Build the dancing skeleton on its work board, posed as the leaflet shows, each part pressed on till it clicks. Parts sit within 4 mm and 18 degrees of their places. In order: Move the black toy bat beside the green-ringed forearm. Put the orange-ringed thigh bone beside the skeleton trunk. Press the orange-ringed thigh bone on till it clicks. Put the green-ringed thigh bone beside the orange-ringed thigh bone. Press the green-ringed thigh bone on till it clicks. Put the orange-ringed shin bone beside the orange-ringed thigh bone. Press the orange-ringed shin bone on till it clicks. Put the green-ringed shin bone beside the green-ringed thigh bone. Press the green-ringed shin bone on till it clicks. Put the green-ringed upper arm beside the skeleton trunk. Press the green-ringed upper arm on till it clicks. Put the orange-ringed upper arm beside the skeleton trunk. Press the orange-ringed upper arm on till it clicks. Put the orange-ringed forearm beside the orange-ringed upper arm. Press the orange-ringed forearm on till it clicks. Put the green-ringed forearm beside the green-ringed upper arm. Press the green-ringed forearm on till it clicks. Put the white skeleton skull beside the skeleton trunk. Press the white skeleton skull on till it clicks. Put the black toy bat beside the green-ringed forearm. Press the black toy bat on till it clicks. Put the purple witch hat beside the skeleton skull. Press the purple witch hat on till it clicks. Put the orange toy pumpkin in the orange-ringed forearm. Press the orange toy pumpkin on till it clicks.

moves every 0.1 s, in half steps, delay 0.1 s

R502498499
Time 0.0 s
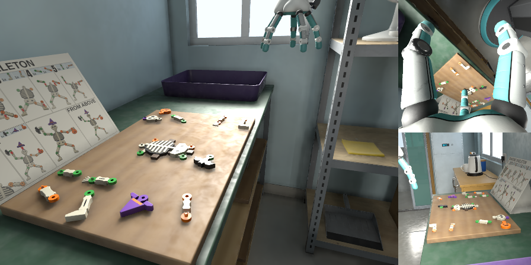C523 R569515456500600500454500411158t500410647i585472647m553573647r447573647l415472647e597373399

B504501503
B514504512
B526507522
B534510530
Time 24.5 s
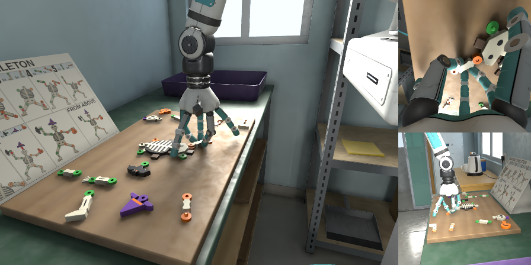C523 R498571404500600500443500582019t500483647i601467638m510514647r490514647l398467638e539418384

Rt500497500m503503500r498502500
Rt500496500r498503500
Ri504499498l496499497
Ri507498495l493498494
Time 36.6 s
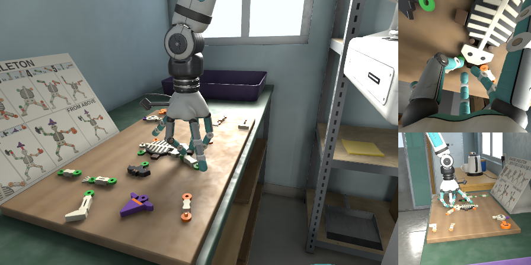C523 R491570388498600500581502558024t500484643i613463629m513517647r487518647l389464631e536417375

Rt500491505
R509516502t500490506
R509506502t500489506
R509492502t500489506
R506482500t500489505
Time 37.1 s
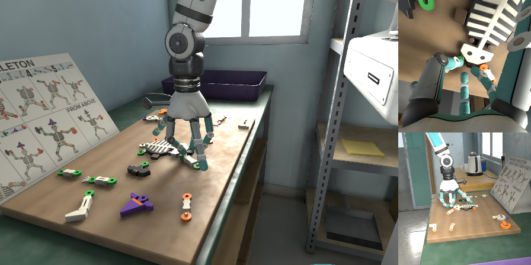C523 R491569389499600499582501558025t500481645i613463629m513517647r487518647l389464631e537416375

R504474501t500493503r501499500
R514474513502508499500t500503499
R529478532500518500500t500507497
R552478563500534500500t500507497
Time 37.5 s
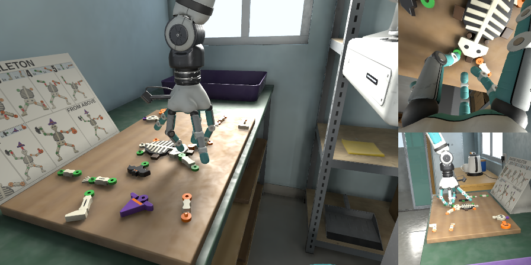C523 R493565390500600500583500556031t500472650i613463629m513517647r487517647l389464631e540413374

R571478589500548500500
R579480597500554500500
R581486599500556500500
R581496599501556498500
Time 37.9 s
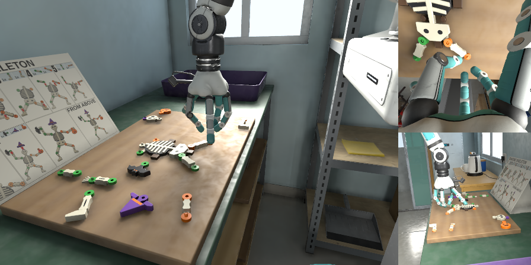C523 R506561407499600500597501526026t500479647i613463629m513517647r488517647l389464631e550409382

R580504599501556498500
R581510597502554499500
R578516593502552499500
R560516571502540499500
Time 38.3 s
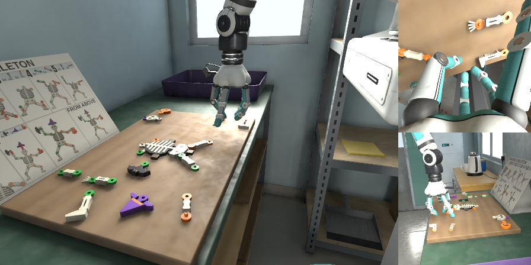C523 R524561428499600500599500484026t500479647i613463629m513517647r488517647l389464631e558409394

R536514542501524498500
R515508519501510498500
hold
hold
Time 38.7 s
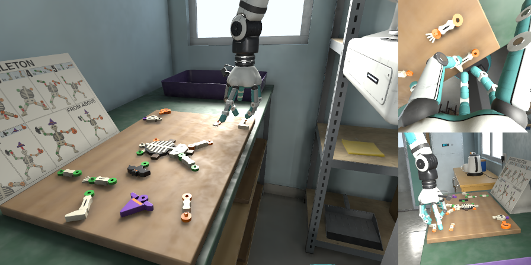C523 R533564440500600500593500464026t500479647i613463629m513517647r488517647l389464631e561412401

hold
hold
R504514499t500502500m499498500r501499500l498499498
R506530498t500502499i499500501m499498499r501498499
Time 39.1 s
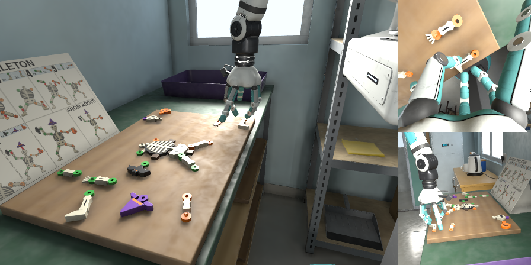C523 R532565439500600500593500464026t500479647i613463629m513517647r488517647l389464631e561413402

R504530499t500504498i496501504m498497498r502497498l501500500
R501522498t500501500i499500500m499500500r501500500l498499498
R501514498t500503499i499500501m498498499r502498499l499500499
R502506499t500499501i502500498m500501501r500501501l497499497
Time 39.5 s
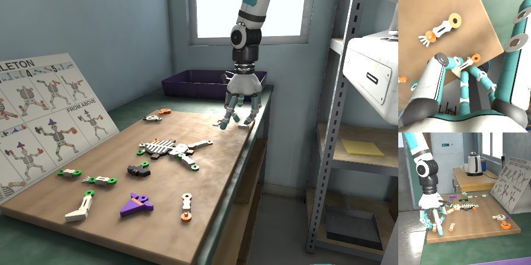C523 R533571439501600500593499464021t500482646i610464631m511515646r489515646l390464632e558416405

R502502499t500502501i503499497m499498501r502498501l498499498
Rt500503501m498497501r502497501
Rt500504500
Rt500505500m497495500r503495500
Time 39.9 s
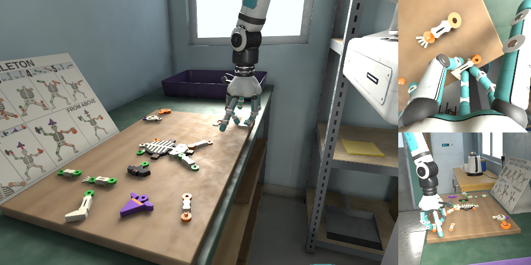C523 R533572439500600500593500464018t500483647i610464631m510514647r490514647l387463629e558416405

Rt500501500m497495500r503495500
Rt500502499m499498499r501498499
Rt500504497i500500499m498497497r502497497l502501502
R502498499i498501501m499498497l504502504
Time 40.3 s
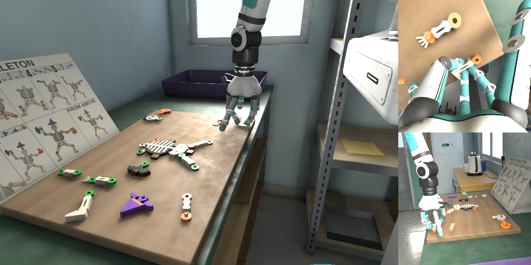C523 R533572439500600500593500464013t500484648i610464631m508511648r492511648l387463629e558416405

R502492499i498501502r501498498l505502504
R502486499i499500500m499498499l504501504
R502480499
R501474498500498500500i500500499l504501503
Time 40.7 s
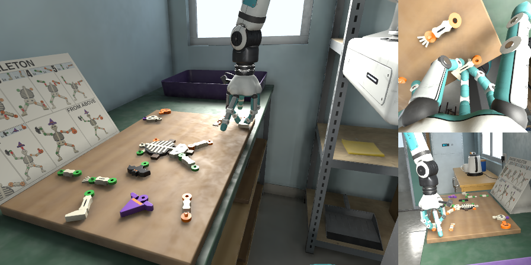C523 R533570439500600500593500464013t500485647i606466635m509512646r492512647l392465634e559416404

R496478491500490500500i496501503l503501502
R489482480500478500500
R480482464500458500500r501497498l503501502
R472482449500442500500
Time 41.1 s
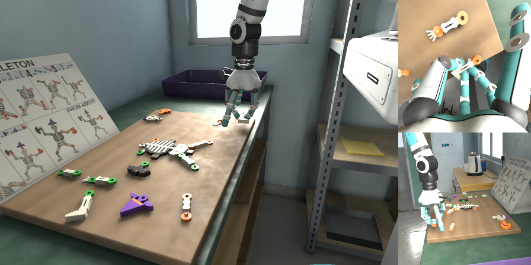C523 R532566437500600500596500472013t500486646i604466636m509512647r492512647l396466636e560412401

R466484441498434501500
R466488441498432501500
R466494443500432500500
R466500443501434502500
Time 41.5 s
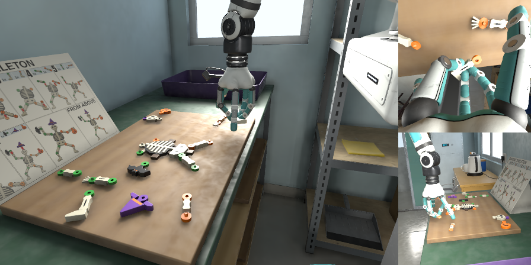C523 R523563424501600500597499526013t500486646i602466638m509512647r492512646l398467638e556409391

R468504442498434501500
R468508442498434501500
R466514443498432501500
R469518444498436501500
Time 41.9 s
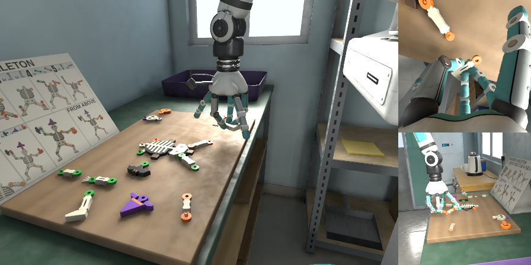C523 R517564413501600501576499565013t500486646i602466638m509512647r492512646l398467638e552409387

R477516459498452501500
R488512476499472502500
R496506491501488502500
R501502498
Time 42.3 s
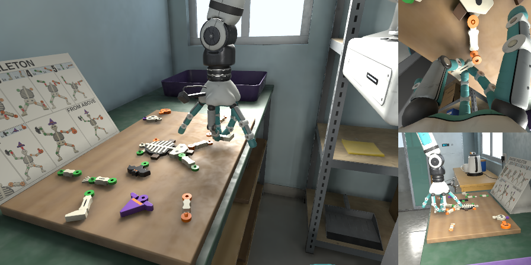C523 R511567403500600500547500588013t500486646i602466638m509512647r492512646l398467638e547411383

R502498499498500501500
hold
Rm499497498r500497499
R502500501
